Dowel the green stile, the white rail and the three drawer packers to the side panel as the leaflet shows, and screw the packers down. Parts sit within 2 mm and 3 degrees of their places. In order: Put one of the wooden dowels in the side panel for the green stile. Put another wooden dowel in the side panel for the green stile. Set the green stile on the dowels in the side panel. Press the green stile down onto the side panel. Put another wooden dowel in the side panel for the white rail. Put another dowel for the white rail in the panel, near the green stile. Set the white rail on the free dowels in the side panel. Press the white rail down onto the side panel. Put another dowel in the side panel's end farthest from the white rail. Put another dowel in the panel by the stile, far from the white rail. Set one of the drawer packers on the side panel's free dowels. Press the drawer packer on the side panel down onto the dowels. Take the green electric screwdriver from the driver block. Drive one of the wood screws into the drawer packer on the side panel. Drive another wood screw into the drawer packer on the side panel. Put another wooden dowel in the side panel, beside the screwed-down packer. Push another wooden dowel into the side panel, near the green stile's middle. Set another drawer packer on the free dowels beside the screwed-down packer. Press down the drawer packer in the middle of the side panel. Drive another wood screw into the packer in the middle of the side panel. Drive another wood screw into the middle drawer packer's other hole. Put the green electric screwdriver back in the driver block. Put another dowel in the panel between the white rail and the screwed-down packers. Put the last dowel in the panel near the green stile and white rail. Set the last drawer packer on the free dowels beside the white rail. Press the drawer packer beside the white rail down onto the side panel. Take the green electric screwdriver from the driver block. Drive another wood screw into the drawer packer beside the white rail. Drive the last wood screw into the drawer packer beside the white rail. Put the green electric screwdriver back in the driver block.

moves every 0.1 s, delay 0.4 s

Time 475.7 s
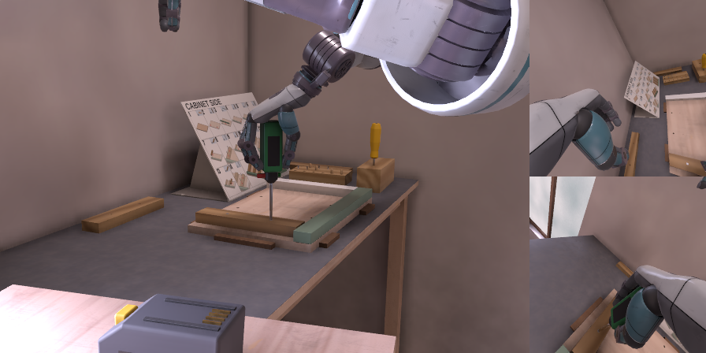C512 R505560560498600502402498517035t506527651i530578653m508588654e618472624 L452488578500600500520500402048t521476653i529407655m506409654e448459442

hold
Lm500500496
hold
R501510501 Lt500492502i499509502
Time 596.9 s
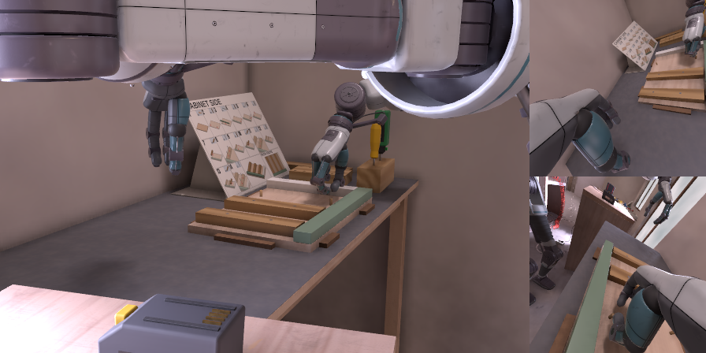C512 R543590617499600501435500424006t524539633i527576635m509555586e662496635 L460550512500600500539500408060t521482654i529402655m506402654e460494373

hold
Rt500499501i499502503m500500501
Rt500492509i498512513m499501514
Rt500472519i499532520m498515539
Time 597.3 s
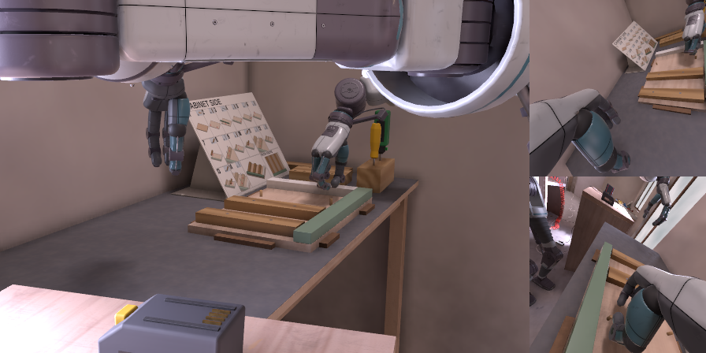C512 R544589617500600501435500424005t524540633i527577635m509554592e663495634 L460550512500600500539500408060t521482654i529402655m506402654e460494373

Rt499461518i501544514m497551555
Rt500461509i505536504m498565544
Rt498473500i505516499m499551519
Rt498487498i503506499m500527502
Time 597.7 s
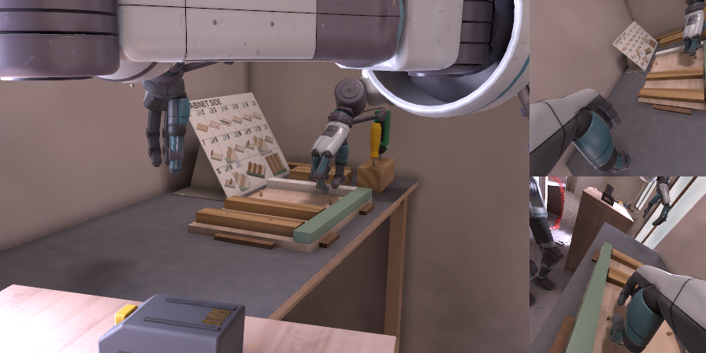C512 R544589617500600501435500424015t524534640i525586645m508554603e663495634 L460550512500600500539500408060t521482654i529402655m506402654e460494373

Rt498495498m500514499
hold
R499499504500503500500t499504501i500497500m500493500
R498498512500509500500t500508501i500493500m500487500
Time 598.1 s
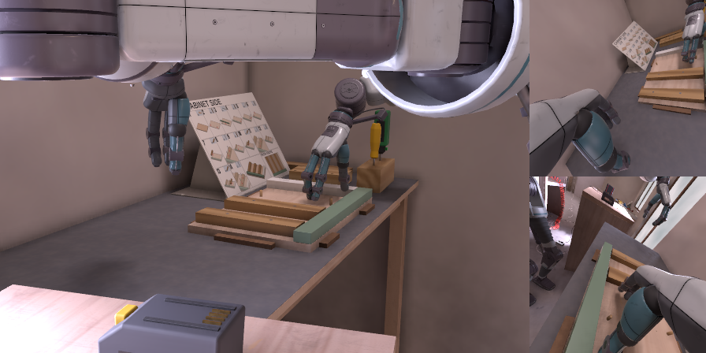C512 R544589617500600501435500424114t523489653i529627654m505619655e663495634 L460550512500600500539500408060t521482654i529402655m506402654e460494373

R497497523500517500500t500511501i500492500m500488500
R496496535500524500500t500511501i500492499m500491500
R494495542500529500500i500492499m500491500e510493497
R494495545501532500500t500504499i500491500m500490500e510491497
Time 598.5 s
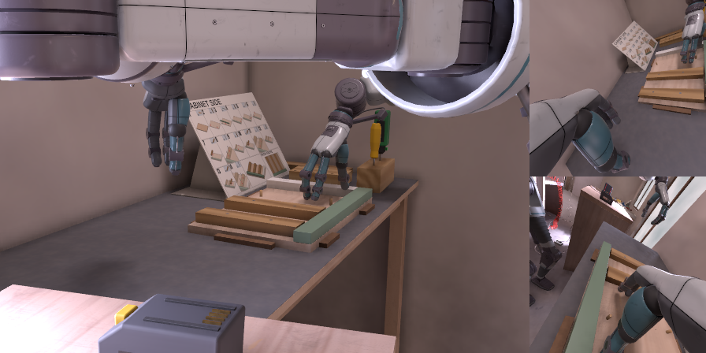C512 R543588618500600501432500426115t521489652i530624655m506623654e663495634 L460550512500600500539500408060t521482654i529402655m506402654e460494373

R494495545501532500500t500502498i500491500m500489500e509491497
R494494544501532500500t500505499i500490500m500495500e506491498
R494494544501532501500t500508499i500495500m500496500e502489499
R494495544502532501500t500510500i500495500m500498500
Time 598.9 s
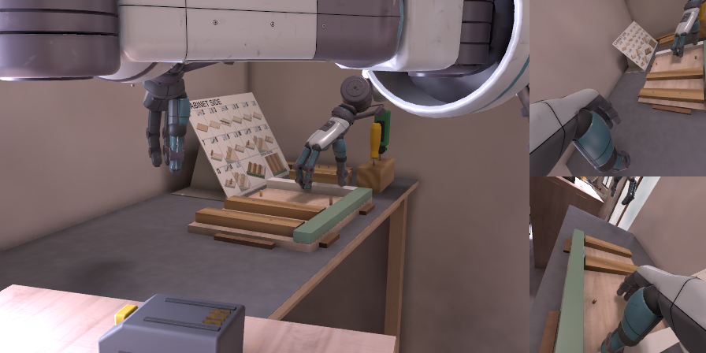C512 R541587633501600500411501455089t522502655i530613654m506610654e667494633 L460550512500600500539500408060t521482654i529402655m506402654e460494373

R494494545502532501500t500502500
R494495545502532500500t500512500i500489499m500495499
R494495545503532500500t500502500i500499500m500499500
R494494544504531501500t500504500i500499500m500499500
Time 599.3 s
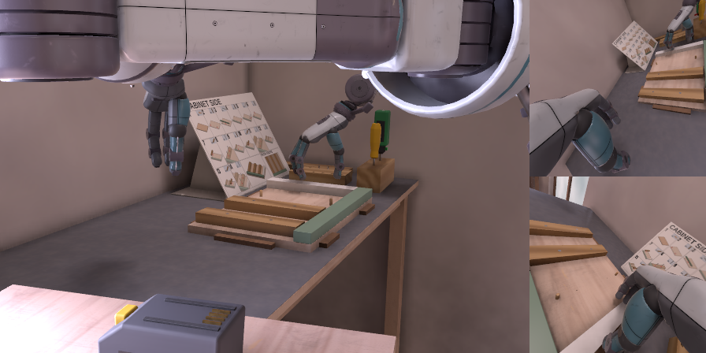C512 R539584651501600500400501499074t522509653i530603655m506602654e669490633 L460550512500600500539500408060t521482654i529402655m506402654e460494373

R494495544504531501500t500499500i500504501m500502501e483498505
R494494544504532501500i500502500
R494494545505532501500
R494494544505532501500
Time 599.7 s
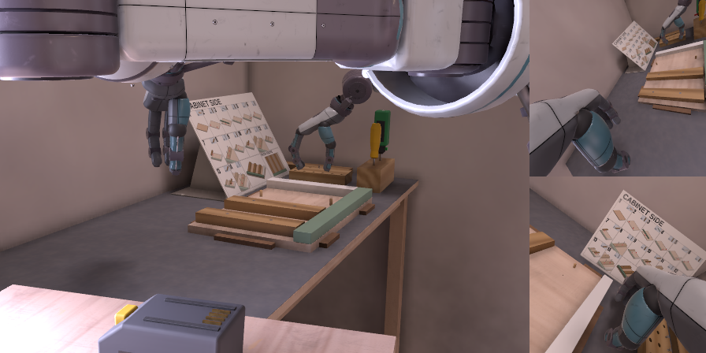C512 R537582670501600501410500544062t522516653i530597654m506599654e666488633 L460550512500600500539500408060t521482654i529402655m506402654e460494373

R494495544505532501500e468500506
R493495544505532501500e462499506
R493494544506531500500e456501506
R493496543506531500500e452503505
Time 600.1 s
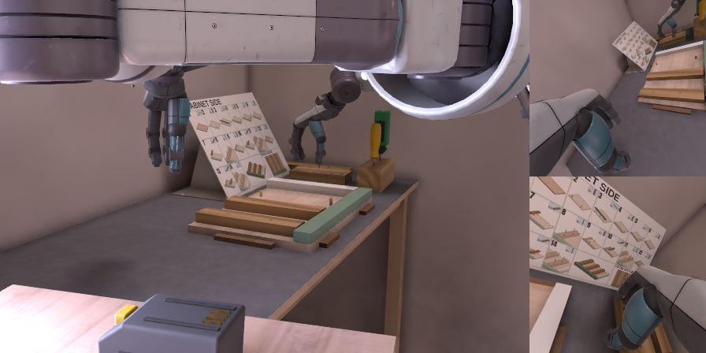C512 R534579688500600505438496578064t522516653i530600654m506600655e658488636 L460550512500600500539500408060t521482654i529402655m506402654e460494373

R493494543507532500500e449504503
R492493543507532500500e443506501
R493498543506532500500e438510498
R492501544506531500500e431515494
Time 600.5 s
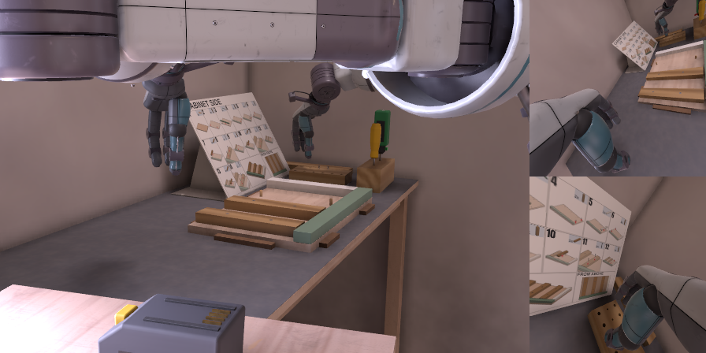C512 R532577707501599510479491597064t522516653i530600654m506600655e643488638 L460551512500600500539500408060t521482654i529402655m506402654e460494373

R493510537506527500500e435521491
R495524523504517499500e451525490
R498531510503508499500e470524493
R500525503
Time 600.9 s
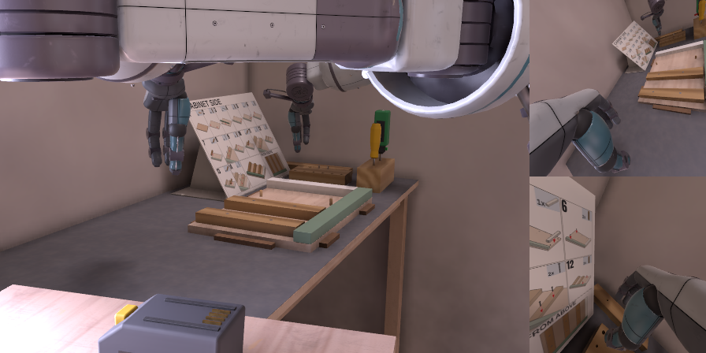C512 R530575725505599515524484596064t522516653i530600654m506600655e622491638 L460550512500600500539500408060t521482654i529402655m506402654e460494373

R501517500
hold
hold
hold
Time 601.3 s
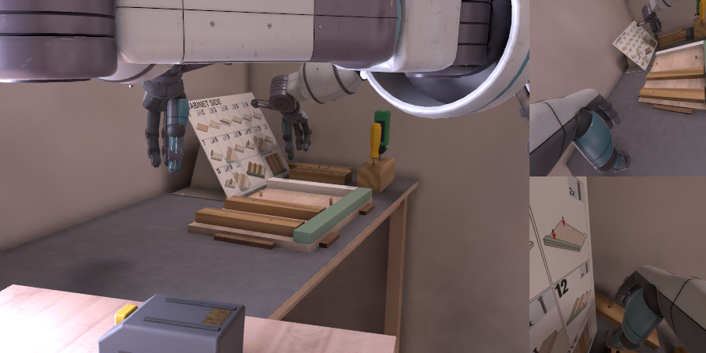C512 R528584734509598518544480588064t522516653i530600654m506600655e601500635 L460551512500600500539500408060t521482654i529402655m506402654e460494373

hold
R500501500500501500500t502516500i500513500m500516500
Rt501519501i500506501m500518501
Rt502519500i500504501m500518500
